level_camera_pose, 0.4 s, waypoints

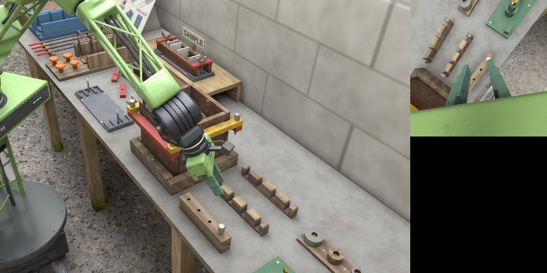R 74 749 765, 47 88 -3, -9 1 -100, 36. Base. Camera 950, 3 61 79, 100 -5 0
R518687441547588497491501400036 B500500500

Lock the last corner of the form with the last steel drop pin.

R518713435547588497493500400036
